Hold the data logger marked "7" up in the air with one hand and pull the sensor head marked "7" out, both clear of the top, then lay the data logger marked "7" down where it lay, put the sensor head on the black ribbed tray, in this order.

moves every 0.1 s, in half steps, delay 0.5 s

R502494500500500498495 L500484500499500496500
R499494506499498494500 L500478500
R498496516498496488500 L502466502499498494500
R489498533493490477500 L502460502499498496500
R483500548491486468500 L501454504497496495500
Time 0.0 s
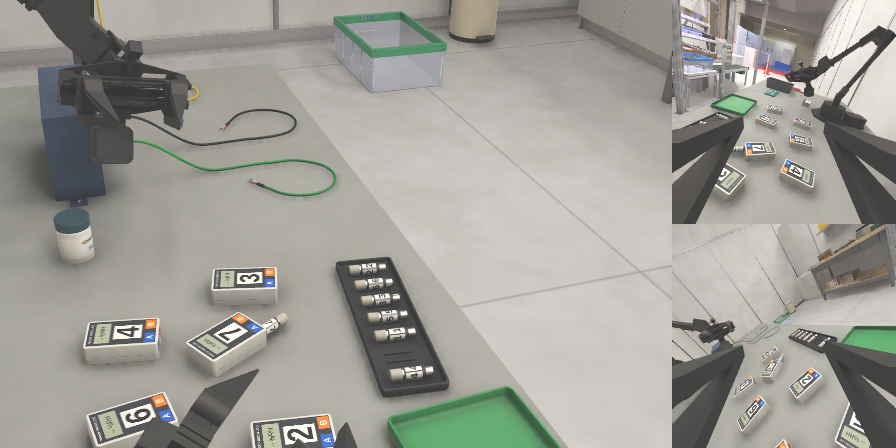C531 R496593351516508598588544482066 L452593453545509411413484454066

R479502560488482462500 L501452506496496499500
R478504565486480457500 L503458507495496503500
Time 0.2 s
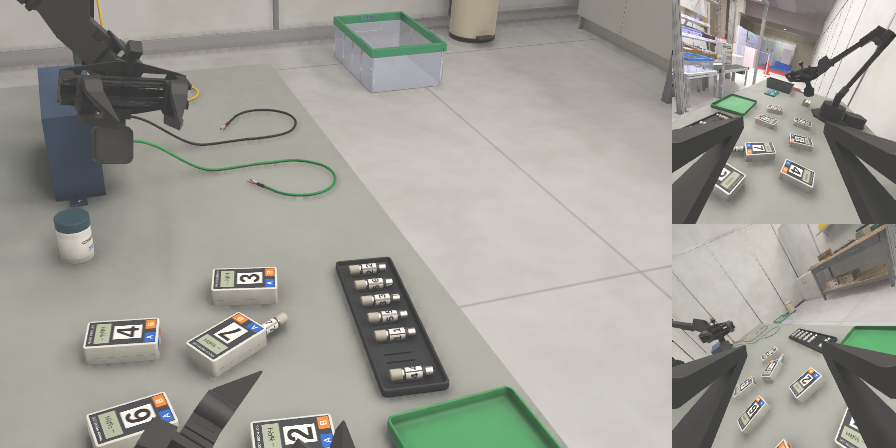C531 R496593351516508598588544482061 L452593453545509411413484454066

R478504567486478456500 L503464507497496508500
R480506568486478456500 L505468507497496510500
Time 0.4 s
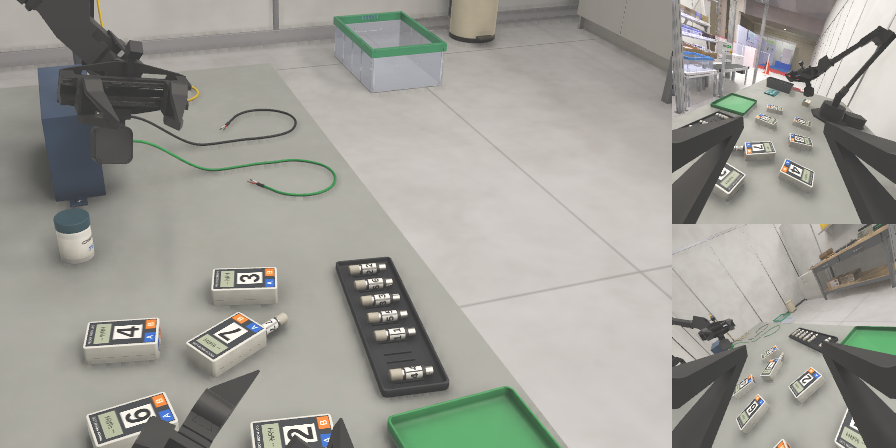C531 R495594352514509599590540483061 L452593453545510411413482454066

R480506566486478456500 L505468507496494512500
R480508564484478457500 L505468509496494514500
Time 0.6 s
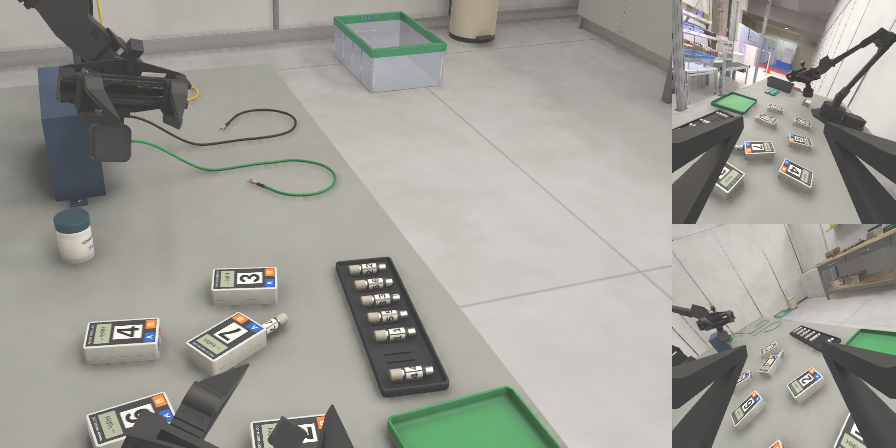C531 R493595356511511599594531486061 L452592454546510412414480453066

R480508564484478457500 L505468507496492514500
R483508562484478455500 L505468507496492514500
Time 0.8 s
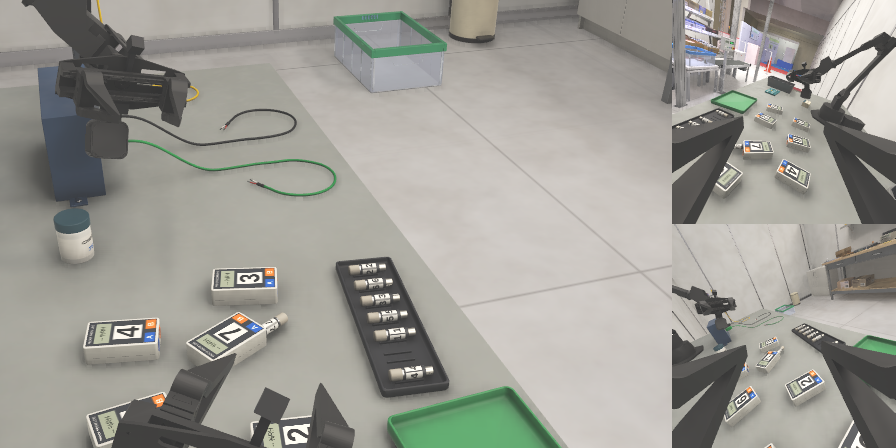C531 R491596361506514599598519491061 L452592454546511412415476453066

R483508562484476455500 L505468507496492514500
R483508560486476456500 L503468505496494514500
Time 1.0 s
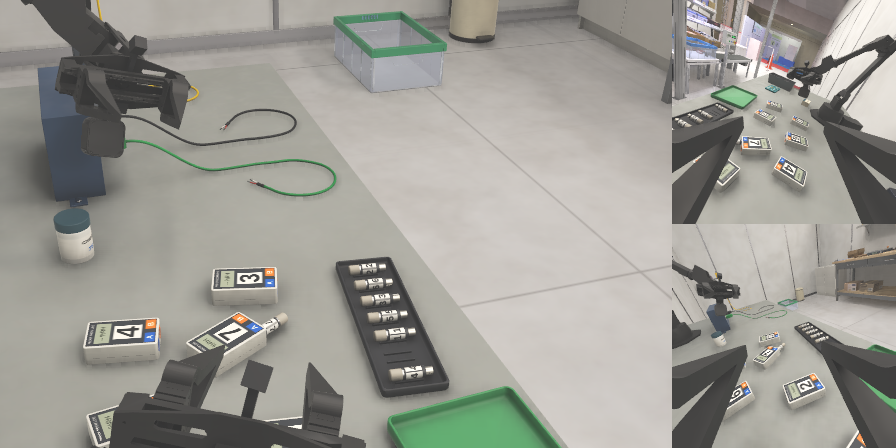C531 R489597366502518598600506497061 L452592454546513412417471452066

R481508558486476456500 L504468503494494511500
R481508558486478456500 L504466503494492511500
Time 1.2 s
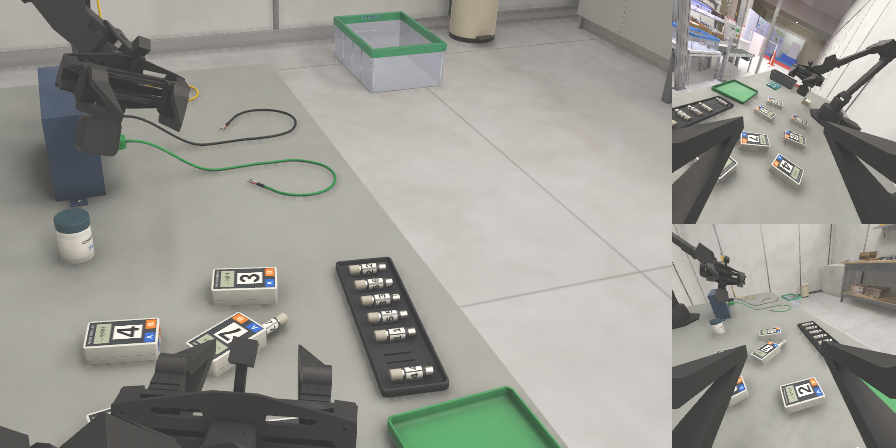C531 R487598371498522597600495503061 L452593455546516413420464451066

R482508556484478455500 L504466503494492511500
R484508556484478455500 L502466500496492514500
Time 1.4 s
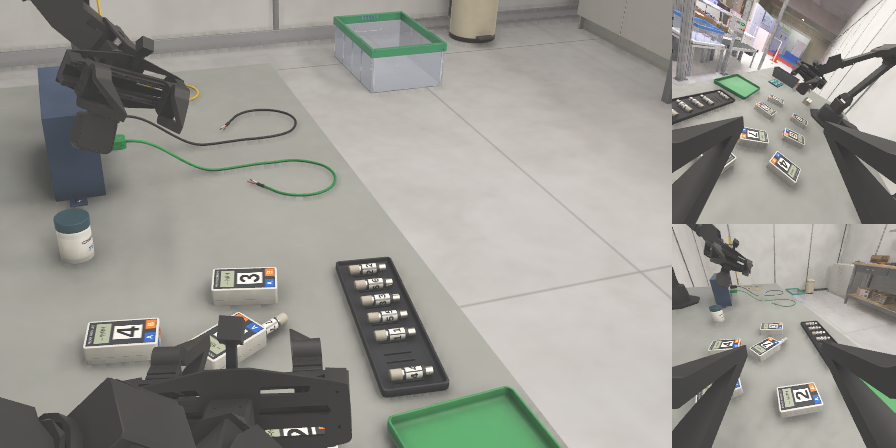C531 R485599375495527596598483509061 L452593455547518414424459450066

R486508554484476455500 L502468500496492514500
R486508554487476454500 L504468501496492512500
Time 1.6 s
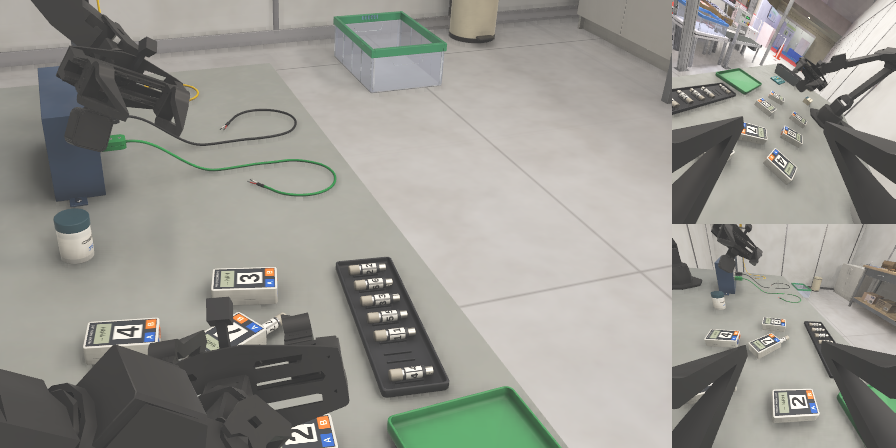C531 R484601379493532594595473517061 L453594455547520414428454449066

R486506553487476454500 L504468501494492511500
R486506553487478454500 L504468503494490511500
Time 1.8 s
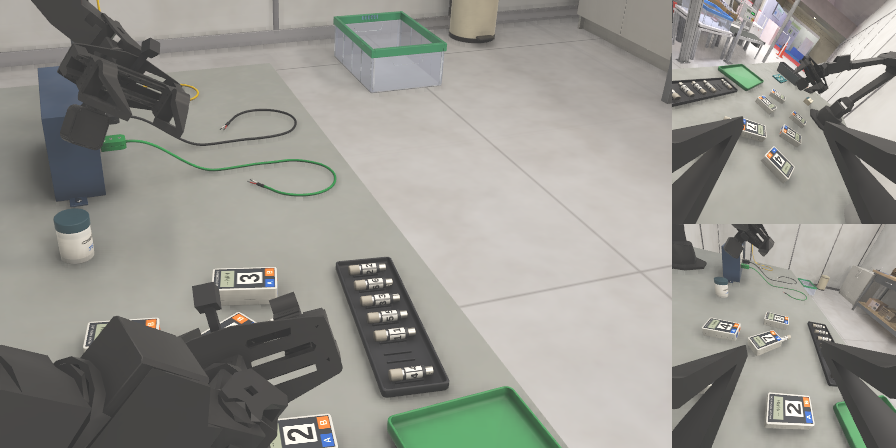C531 R482602383491537592590463524061 L453594456548522415432449448066

R488506551486478456500 L504468503494490511500
R489508549487478454500 L504468503494490511500
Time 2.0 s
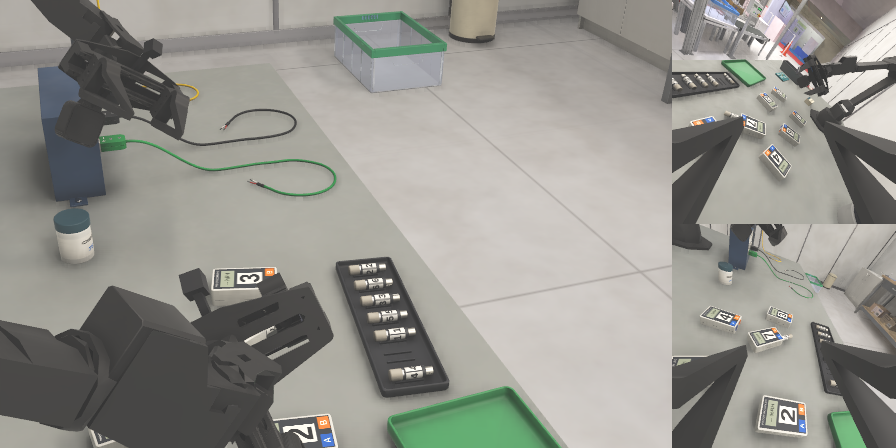C531 R480603387490543590583454531061 L453594456548525416437444447066

R491508547487476454500 L502468502494490511500
R491506545487476454500 L504468503494488511500
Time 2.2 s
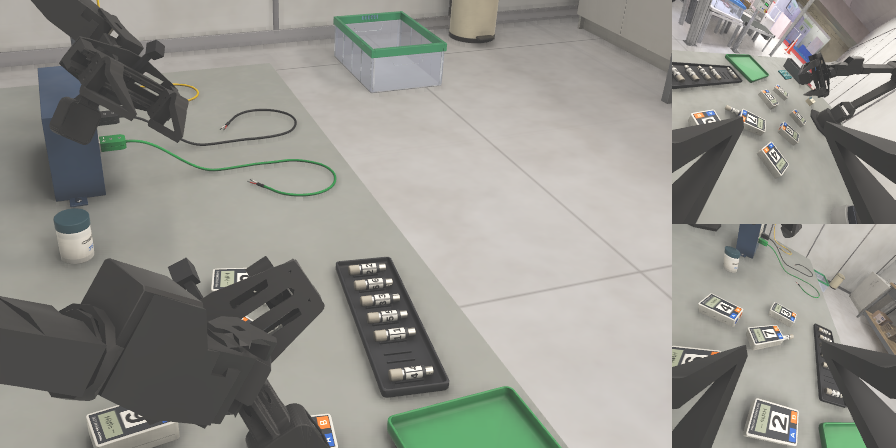C531 R479605390490548587575446538061 L453595456549527417442440446066

R491506545487476454500 L504468503494488511500
R492506543487478454500 L504468503494488511500
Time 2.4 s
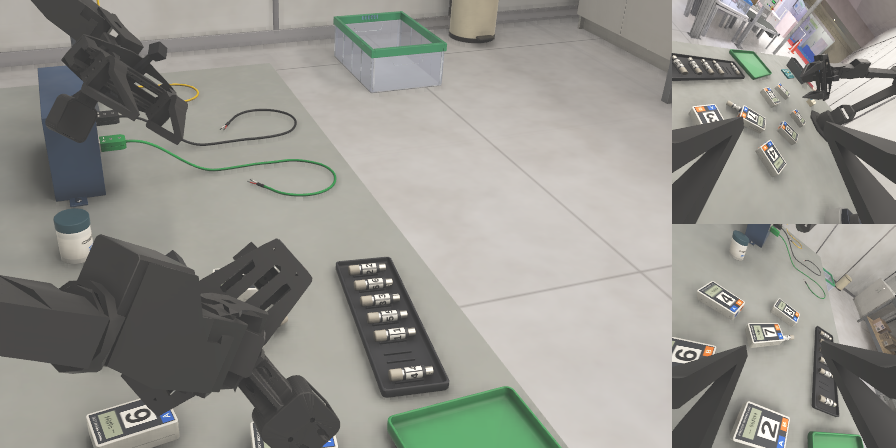C531 R478606394490553584566440545061 L453595457550529418447435445066

R493506544487478454500 L502468502494488511500
R493504544487476454500 L502468502494488511500
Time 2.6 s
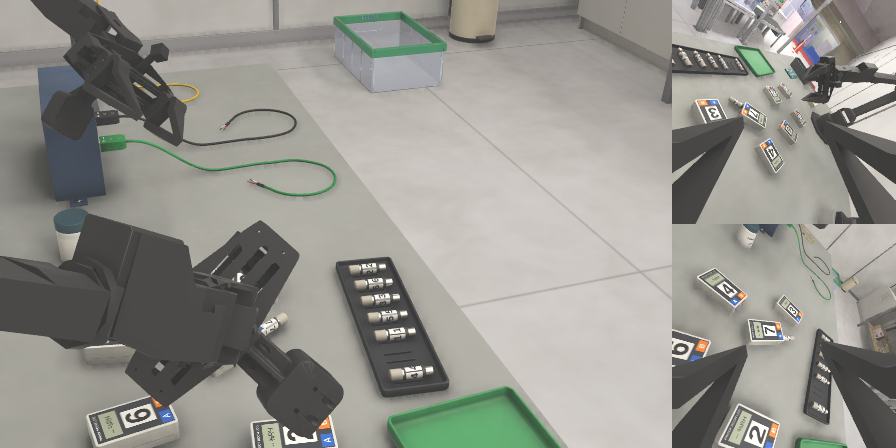C531 R477608397492557582555435552061 L453596457550531419452432445066

R494502542487476454500 L504468503493488509500
R494502542487476454500 L504470503492488511500
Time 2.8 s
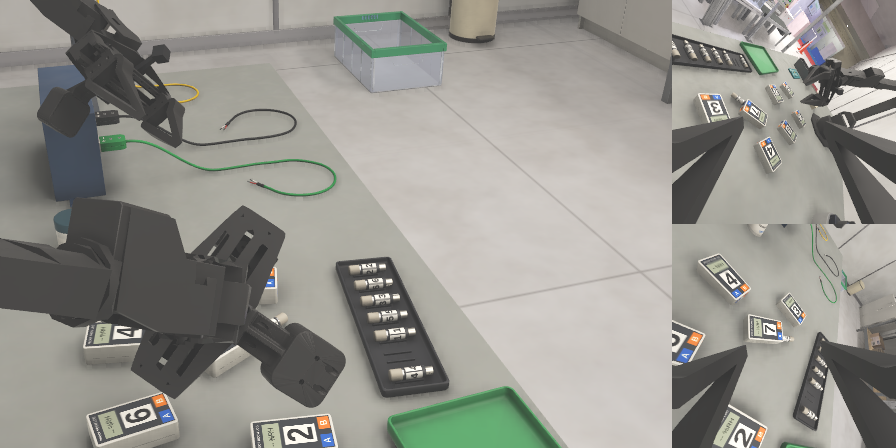C531 R476609399494562578544431558061 L454596457551533420459428444066

R496502542487476454500 L502472502492486511500
R496502540489474452500 L502474502494486511500
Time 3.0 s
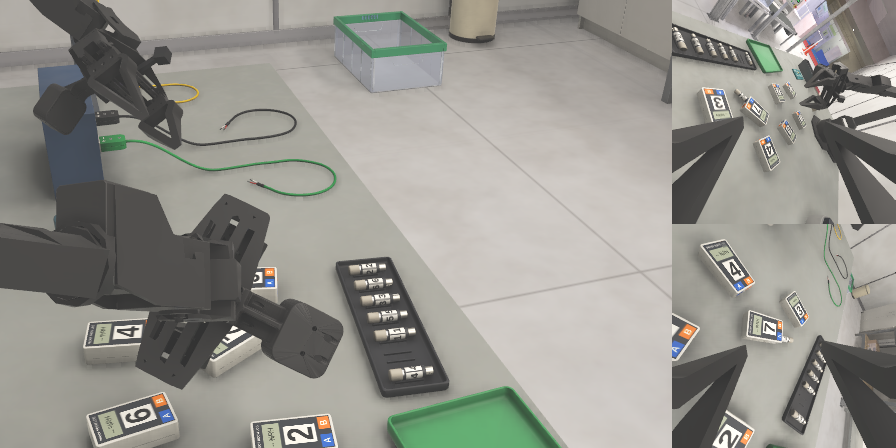C531 R475611402497566575532430563061 L454597458552535422465425444066

R496502538487474452500 L500474502494486511500
R497502534487474454500 L497478504494486511500
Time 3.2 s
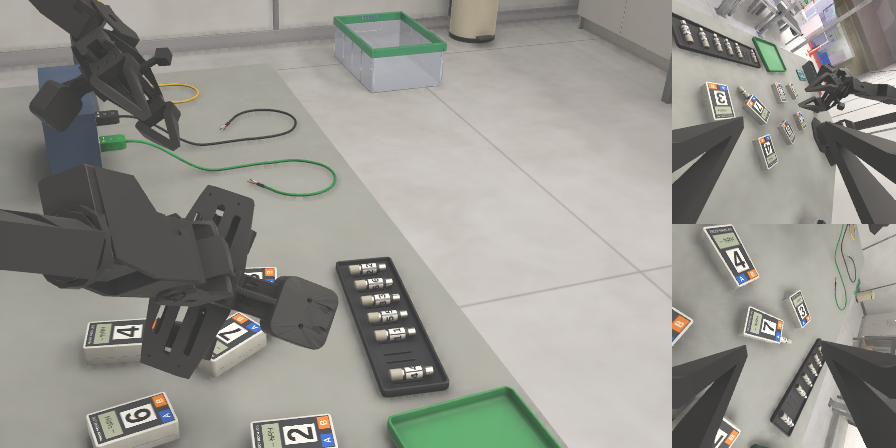C531 R475612405500570572520430568061 L454597458552537423471423444066

R497502532487474454500 L497476504492486511500
R498504530485474453500 L497476504492486511500
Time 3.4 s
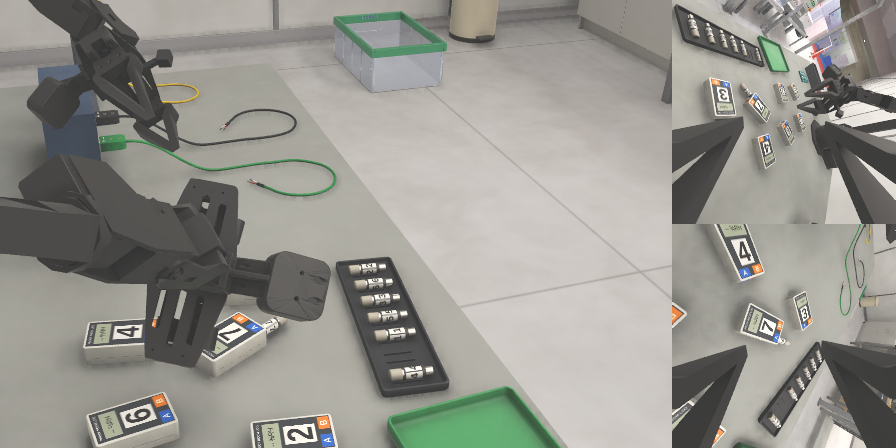C531 R474613407504573568508431572061 L454598459553538424478420444066

R500504528485474453500 L497476504492484511500
R500502528487474454500 L497478504492484511500
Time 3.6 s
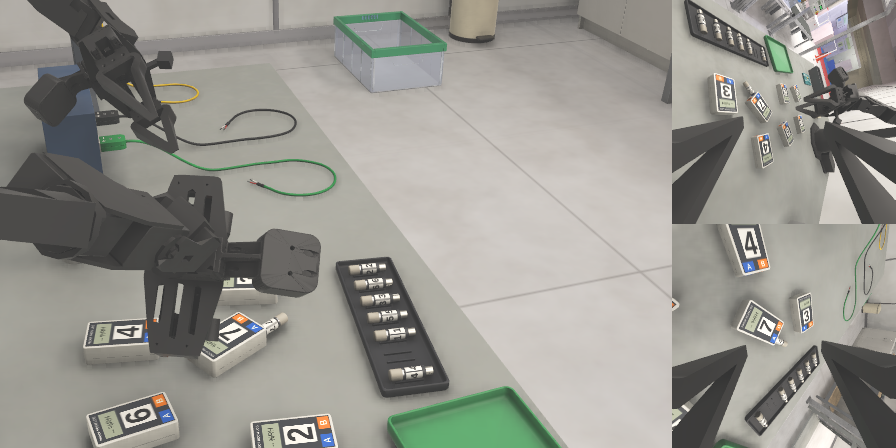C531 R474615409508575566495435575061 L454598459554540426484418444066

R500502528487474454500 L497478504492484511500
R500502526487474454500 L497478504492484511500
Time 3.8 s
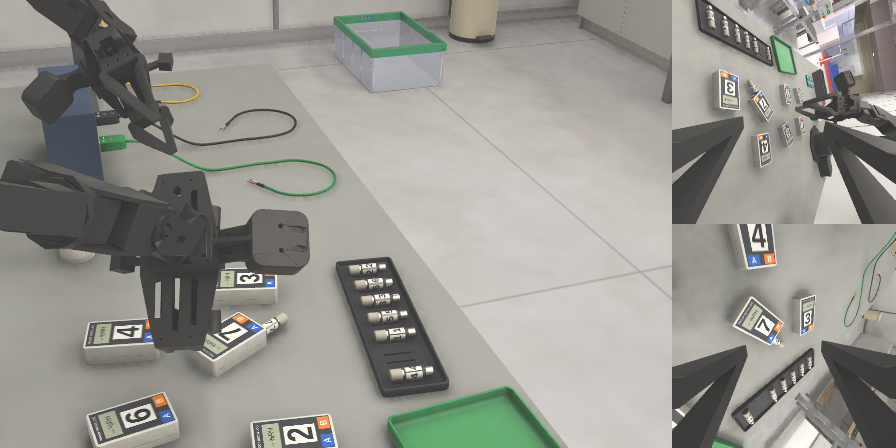C531 R474616411513577563483439578061 L454598459555542428490417445066

R502502527487474454500 L499478504490484511500
R502500525487476454500 L499478504491484509500
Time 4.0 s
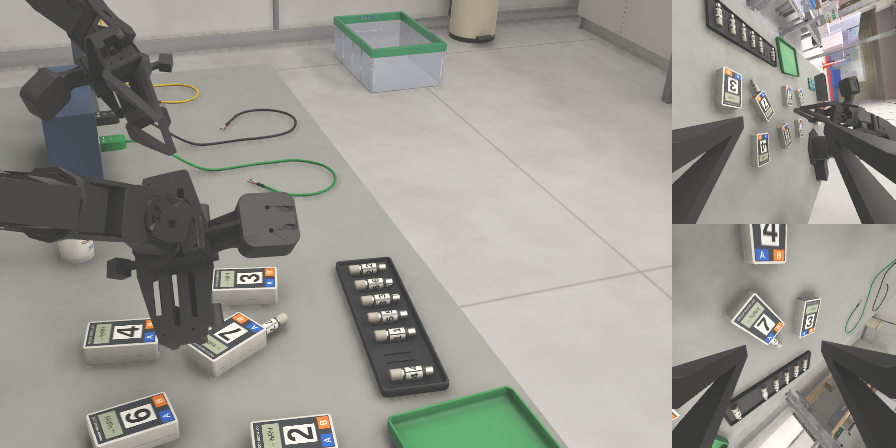C531 R473617412518578560471446579061 L454599460556543429497416447066

R505500523487476454500 L499478504491484509500
R505500523487476454500 L499478504493484507500
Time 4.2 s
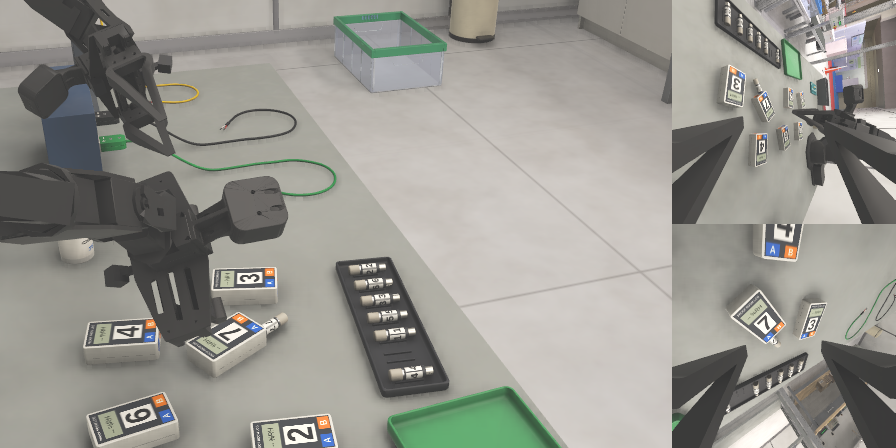C531 R474618414524578558460453579061 L454599460557545431504415448066

R505500521486476456500 L497478504493486505500
R505498521488476456500 L498478502493488503500
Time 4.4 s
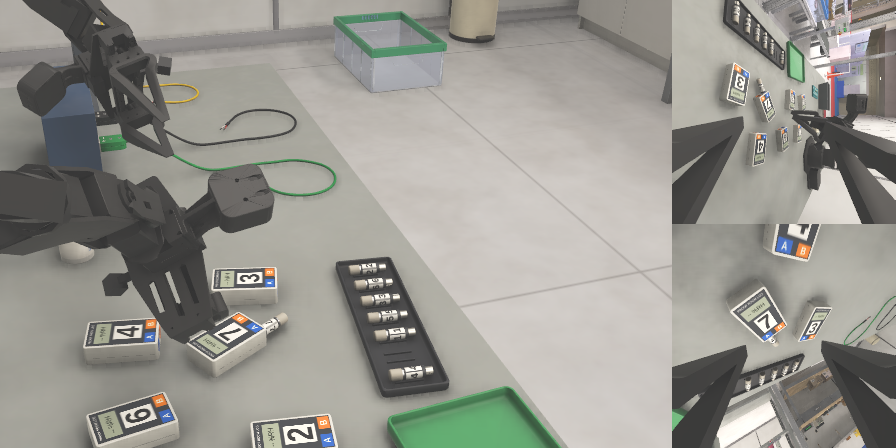C531 R474620415529577556449463578061 L455599460558546432510414450066

R504498517490480462500 L498476502494492501500
R504500513491482468500 L498474500494494501500
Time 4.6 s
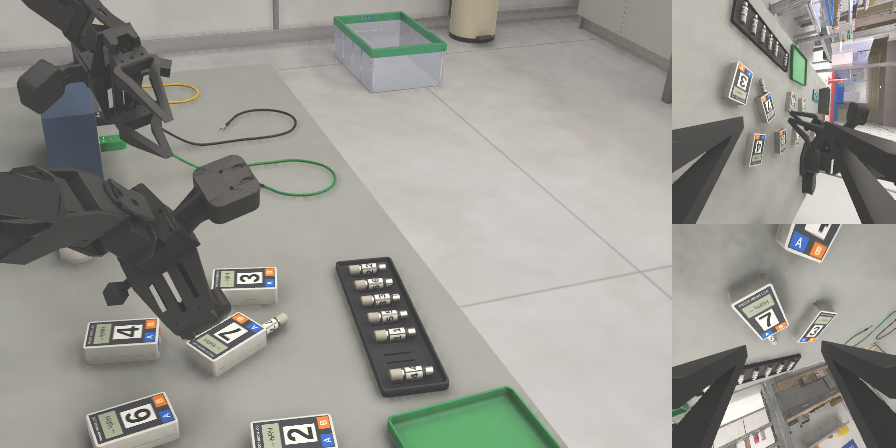C531 R474621416535576555441473576061 L455600461559547434516413453066

R503498509493488477500
L498472500497496495500
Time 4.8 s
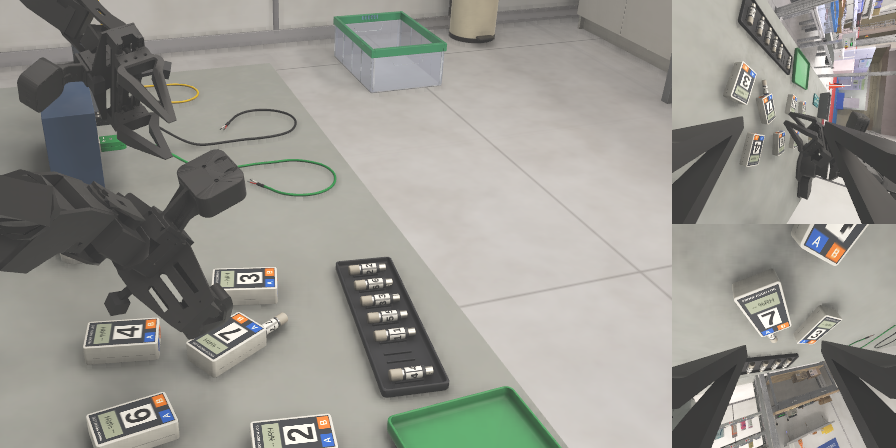C531 R475622417541574554433484573061 L455600461560548436521413455066

L498472500499498494500
hold
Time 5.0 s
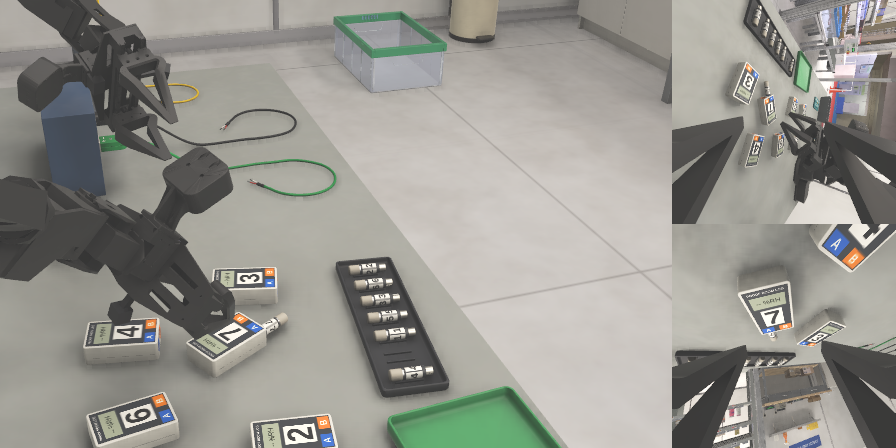C531 R475623418545571554428494569061 L455601462560549437524413457066

hold
R499492506
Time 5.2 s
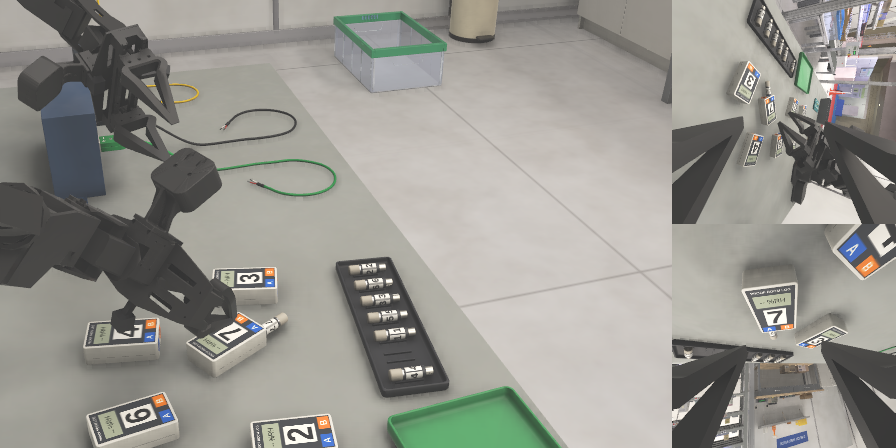C531 R475624418548569554425501566061 L455601462560549437527413458066

R506494513
R515498520504500499500
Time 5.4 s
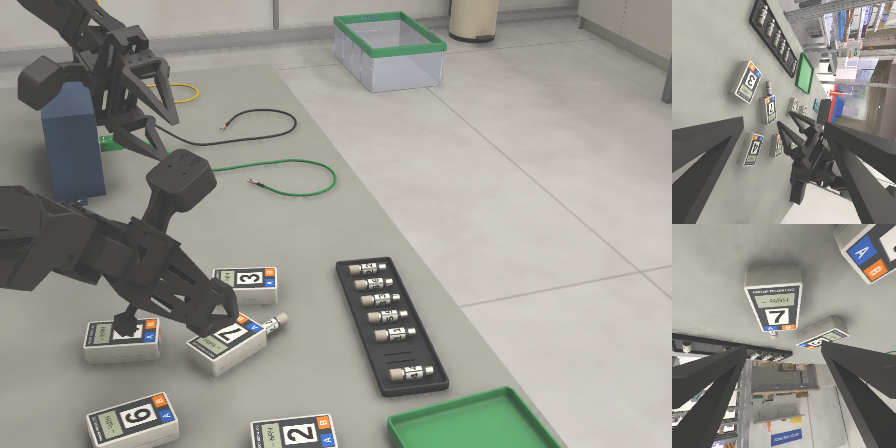C531 R475624418549569554424503565061 L455601462560549437527413458066

R528510530505500497500
R535522538507502495500
R533536537
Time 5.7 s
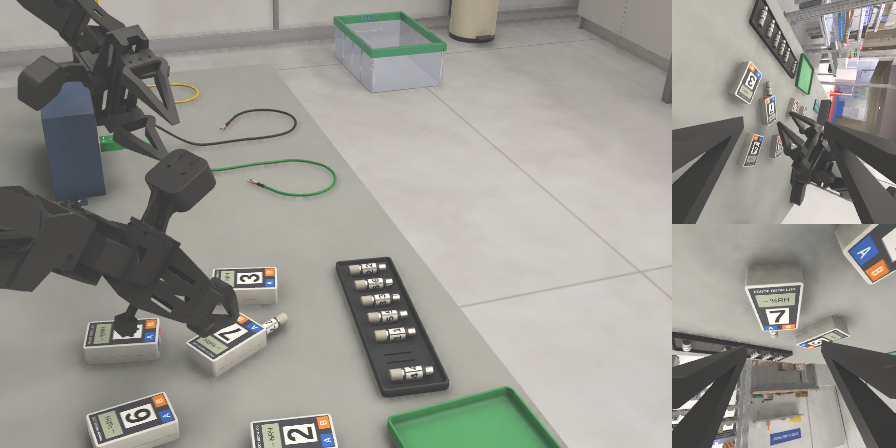C531 R476624418549569554424504565061 L455601462560549438527413458066

R526544532
R518538527
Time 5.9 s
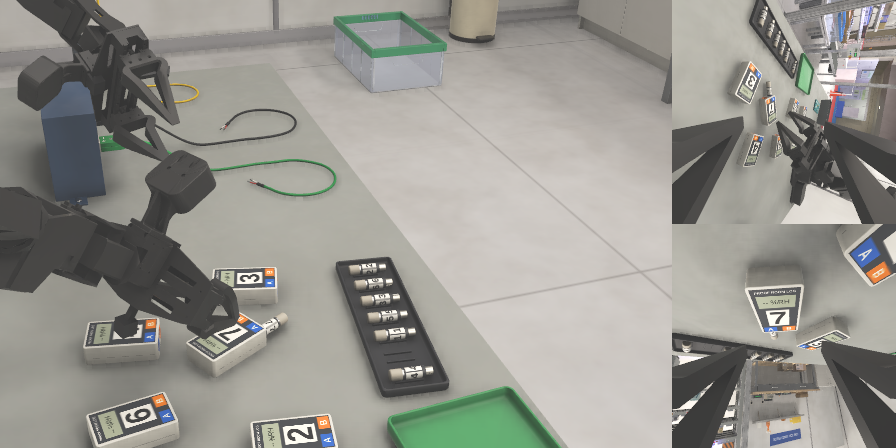C531 R476625418549569553424504565061 L455601462560549438527413458066

R513528522 L498470498
R510514518
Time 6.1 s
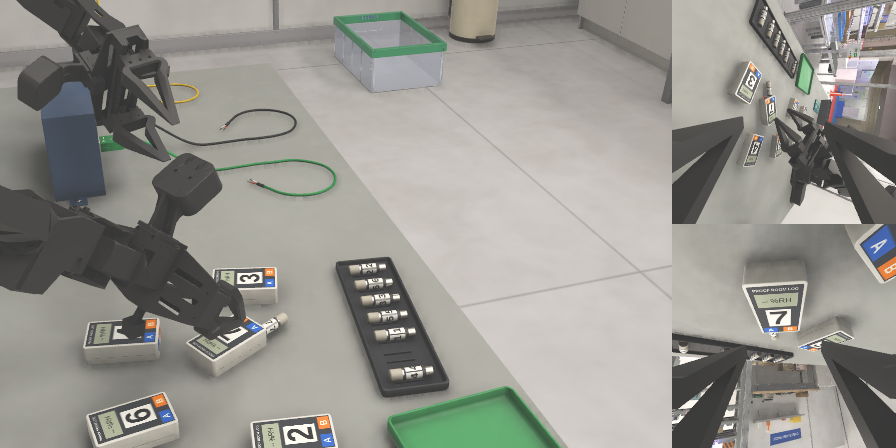C531 R478627420550568553425504566061 L455601462560549438527413458066

R506504515
hold
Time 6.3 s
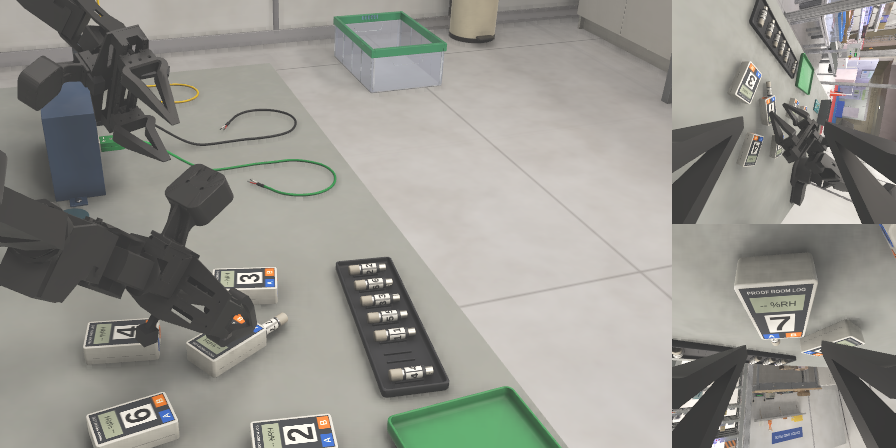C531 R480631422551567553425504566061 L455601462560549438527413458066

hold
hold
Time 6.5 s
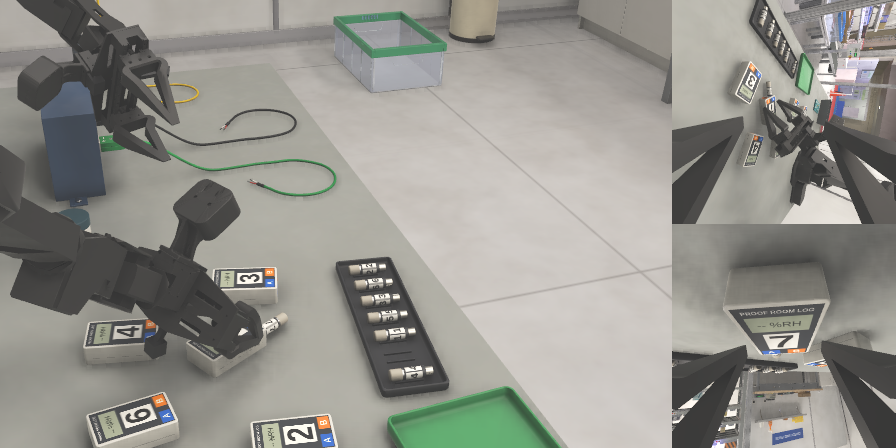C531 R481635423551567553425505566061 L455601462560549438527414458066

hold
R504486511504500499460
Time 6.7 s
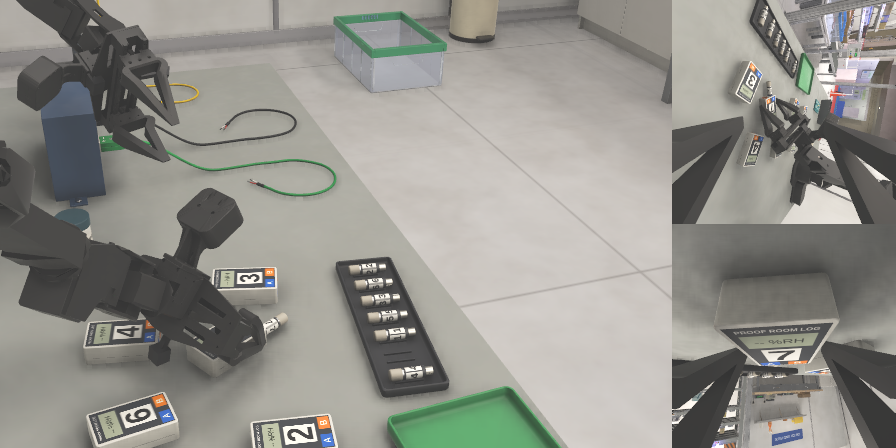C531 R481637424551567553425505566061 L455601462560550438527414458066

R504486511504500499460
R504486511504500499460
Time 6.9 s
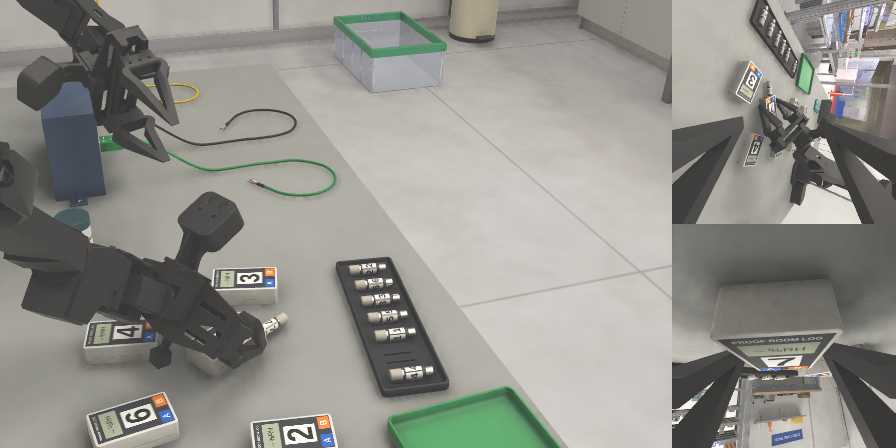C531 R482637424551567553425505566061 L455601462560550438527414458066

R504484511504500499460
R502484510504500499490
R502484510504500499490
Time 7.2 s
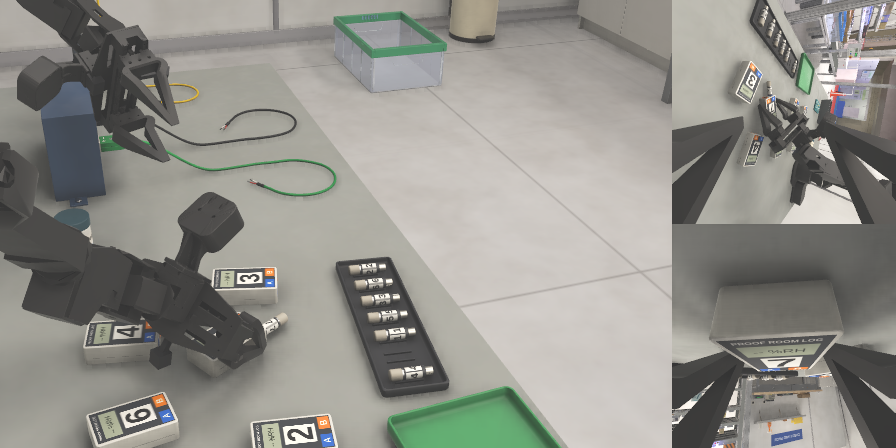C531 R482637424551567553425505566058 L455601462560550438527414458066

R504480511504500499490
R506450513508500499500 L500464502497500491500
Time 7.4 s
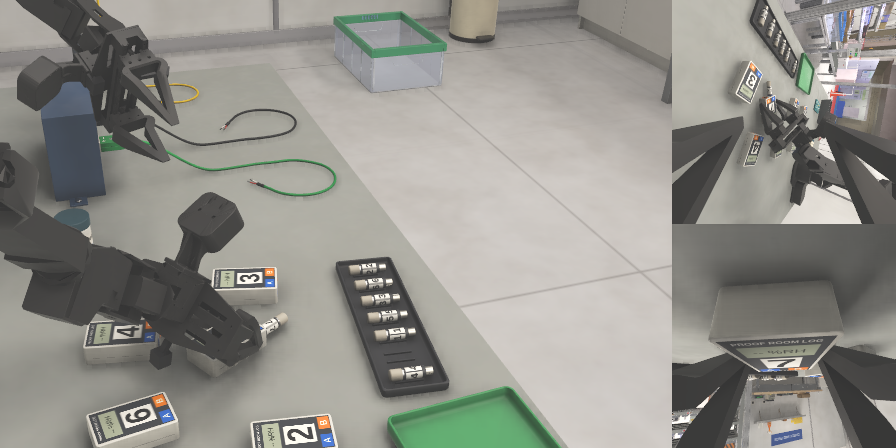C531 R482638424551567553425505566045 L455601462560550438527414458066

R506414517512502498500 L504462503497502491500
R499374522519502497500 L507476497497506493500
R485336530527502496500 L513492492498508498500
R459324544535500497500 L521502483
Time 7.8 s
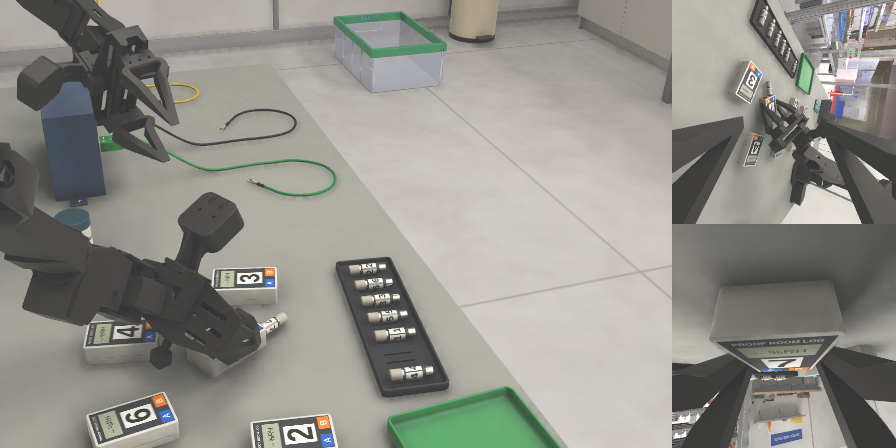C531 R482638424551567553425505566044 L455601462560550438527414458066

R433336559537496497500 L525514480500506500500
R410378572531492499500 L526510476
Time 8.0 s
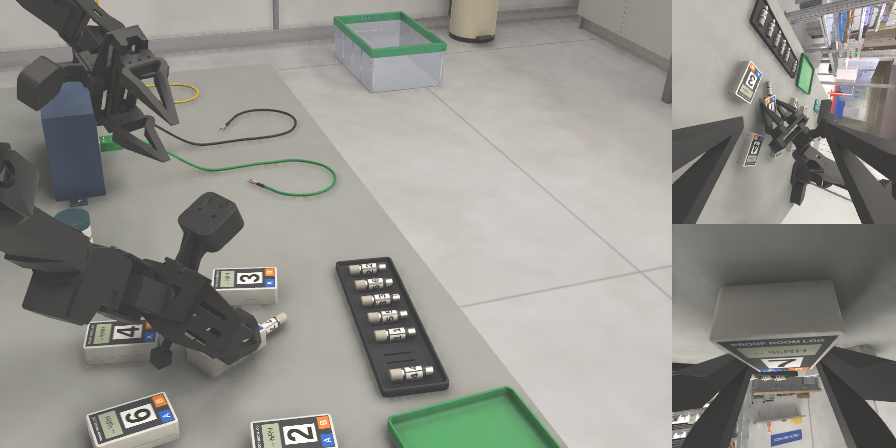C531 R482637424551568553425506566044 L455601462560550437527414458066

R400420576525488498500 L524504475
R409446569520488499500 L521500479
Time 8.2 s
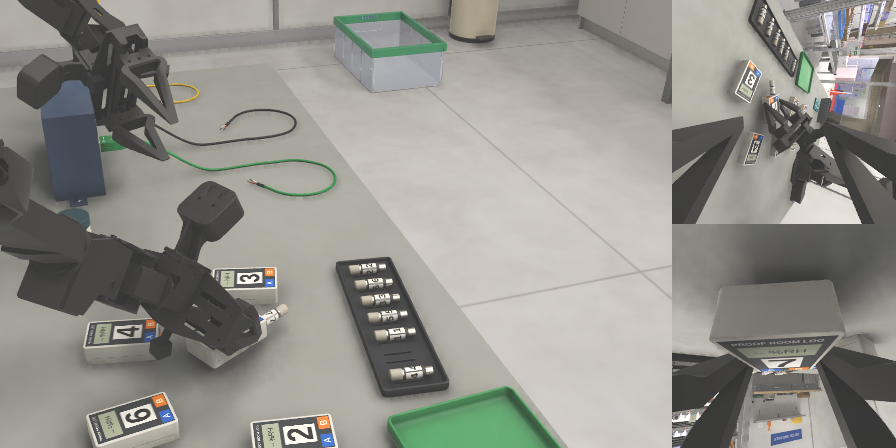C531 R481630425552566554425505566044 L455600461559549436526413458066

R429472554514490500500 L519496483
R458480536
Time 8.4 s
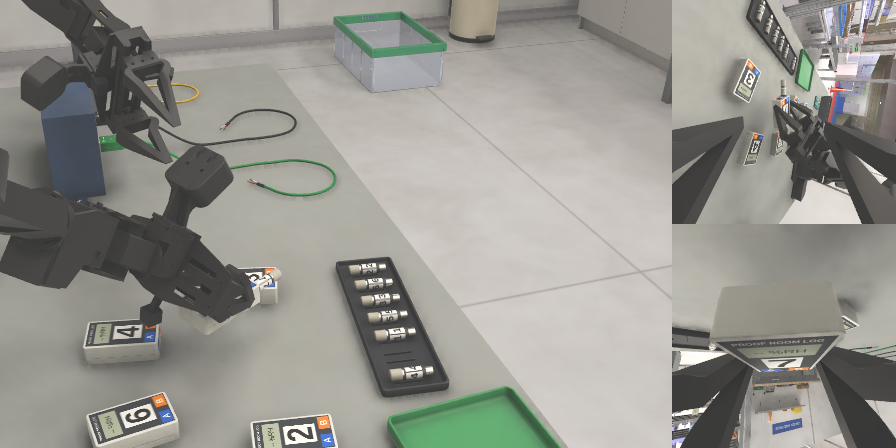C531 R477621428552562559425501566044 L456602460558550435526414457066

R478480523 L511490492499500496500
hold
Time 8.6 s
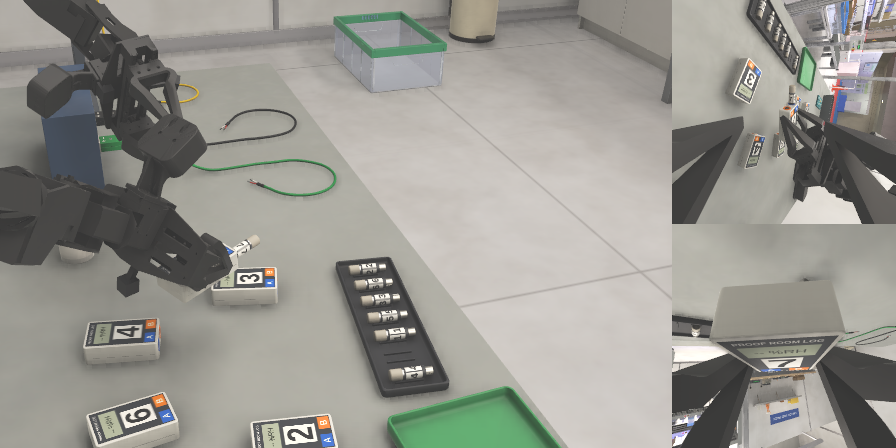C531 R470615433551558564423497564044 L458604459557550435526414456066

hold
L510490487498500498468
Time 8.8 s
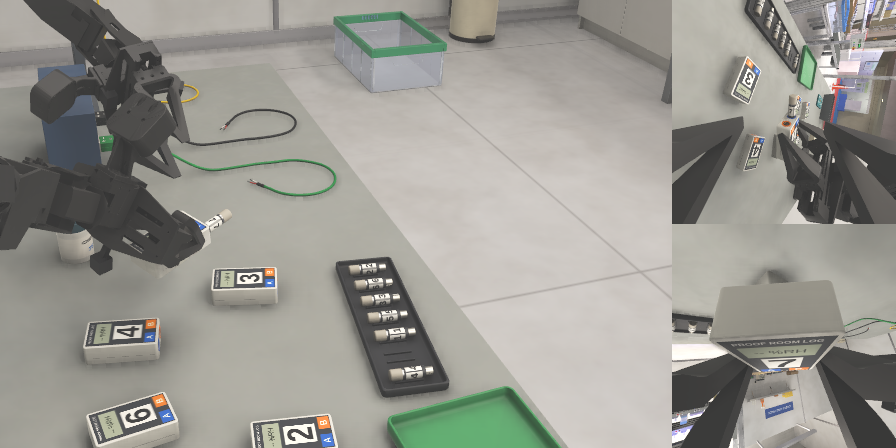C531 R464614437549556567421494562044 L459605457557550435526414456066

L513496478
L524506463496500499500
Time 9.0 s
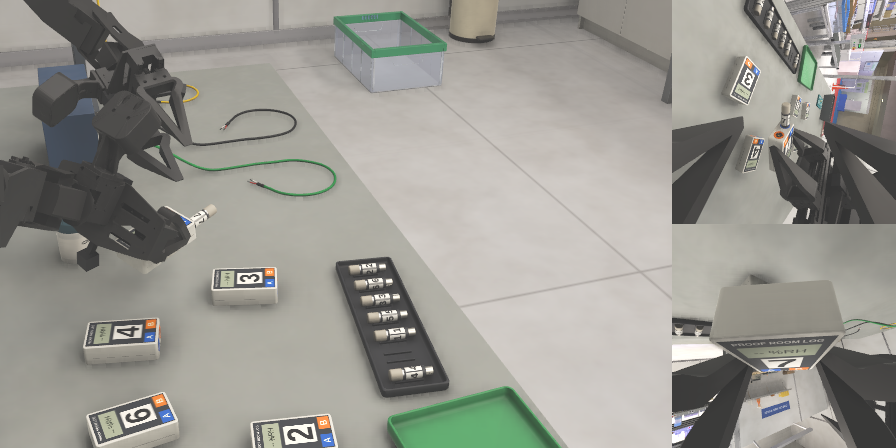C531 R461614439548556568421494561044 L459605457557550435526414456066

L531514452494502499500
L541520445
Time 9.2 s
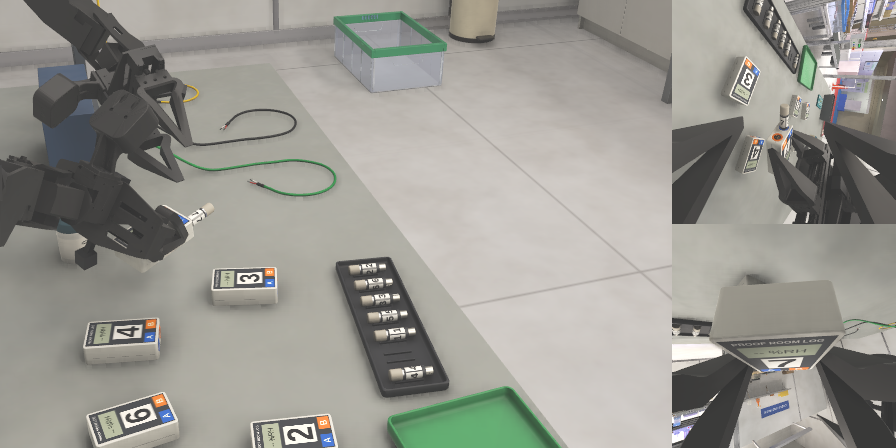C531 R461614439548556568421494561044 L459605457557550435526414456066

L543522444
L540518451
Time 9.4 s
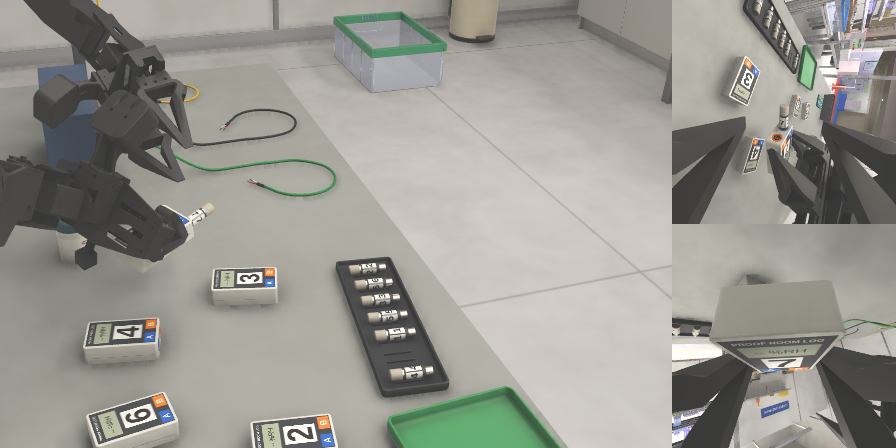C531 R461614439548556568421494561044 L460606456557550435526414456053

L532510460
L525502471
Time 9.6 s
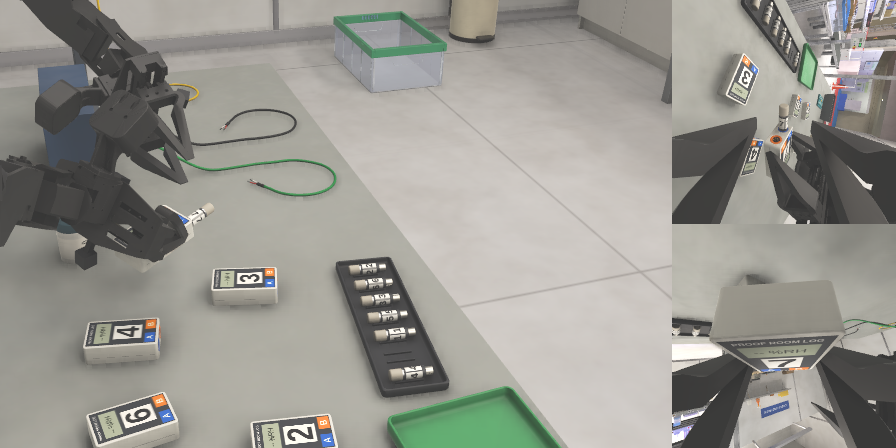C531 R461614439548556568421494561044 L461607453556550434526414457035

L519496481
L514492488
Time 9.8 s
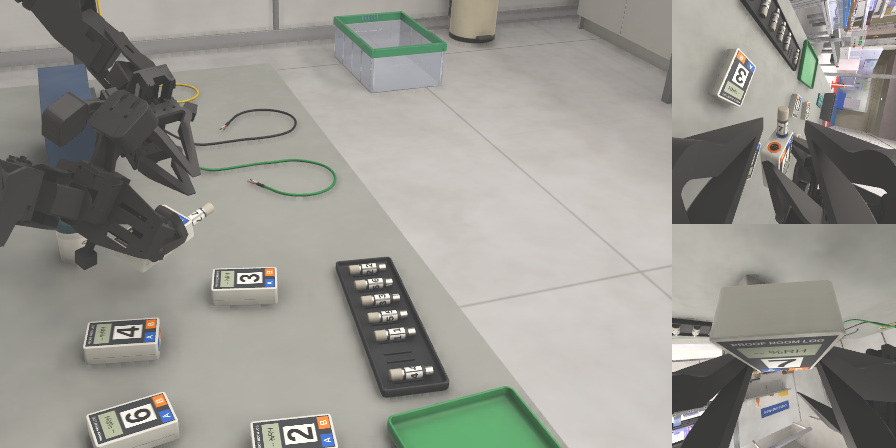C531 R461614439548556568421494561044 L464610449556549433526413457034

hold
hold
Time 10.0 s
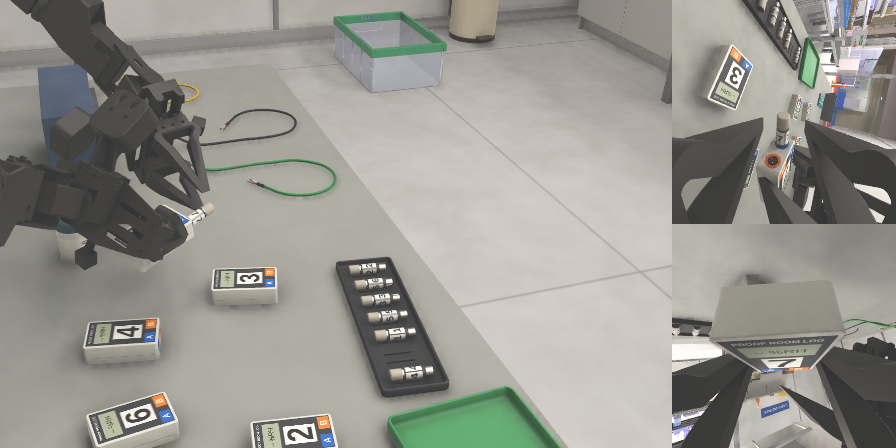C531 R461614439548556568421494561044 L466613446555550433526413457034

hold
L507484495498498498466
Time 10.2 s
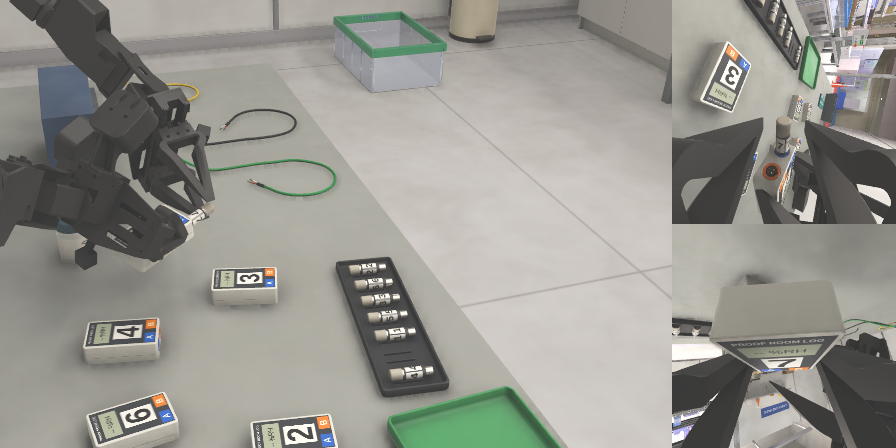C531 R461614439548556568421494561044 L468614444555550433526413458034

hold
L507484495
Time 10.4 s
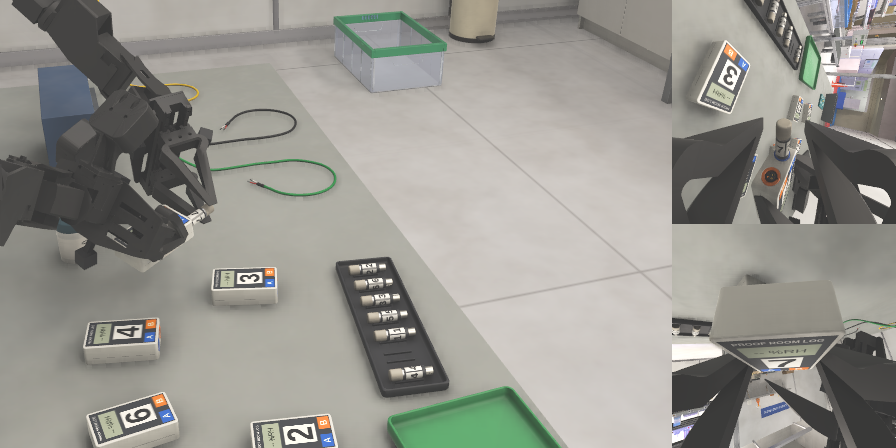C531 R461614439548556568421494561044 L468614444555550433526413458034

hold
hold
hold
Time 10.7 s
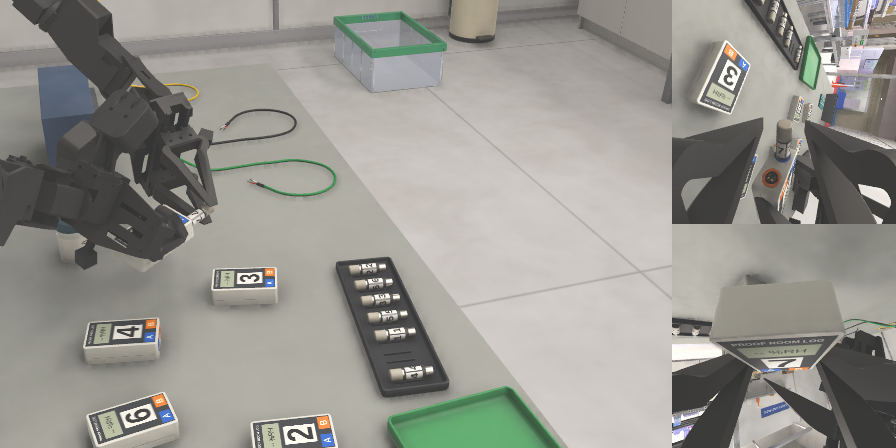C531 R461614439548556568421494561044 L468614444555550433526413458034

R497476508
R497466504506500499500 L510482501
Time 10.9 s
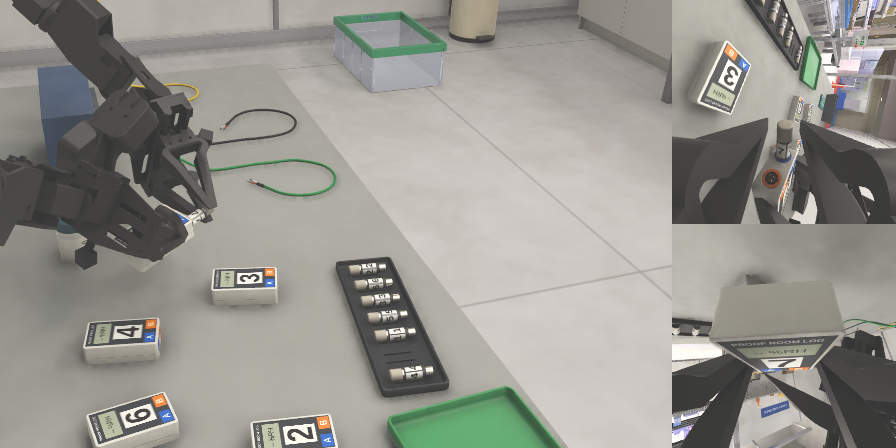C531 R461614439548556568421494561044 L468614444556550433527414458017

R496456497508500499500 L515480506497500495500
R493454493 L520478513
